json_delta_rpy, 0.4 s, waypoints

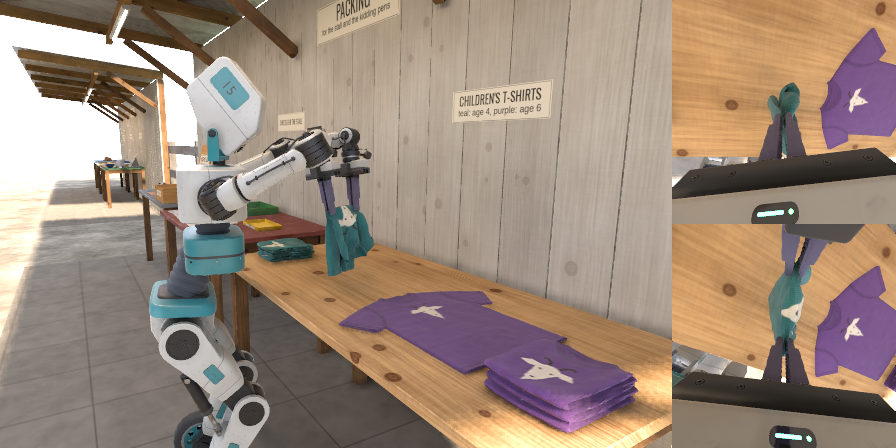R 428 -99 272, 17 -11 -98, 48 -86 18, 7. L 539 -35 272, 1 -19 -98, 50 -85 17, 7. Base. Camera -38 -1586 506, 31 94 -18, 95 -31 0

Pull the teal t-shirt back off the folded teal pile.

{"right": {"position": {"x": -0.3, "y": 0.2, "z": 0.3}, "rotation": {"roll": -0.1, "pitch": 0.0, "yaw": -0.1}, "grip": 0.03}, "left": {"position": {"x": 0.0, "y": 0.5, "z": 0.4}, "rotation": {"roll": -0.1, "pitch": -0.1, "yaw": 0.0}, "grip": 0.05}, "base": {"forward": 0.0, "left": 0.0, "turn_left": -11.7}}
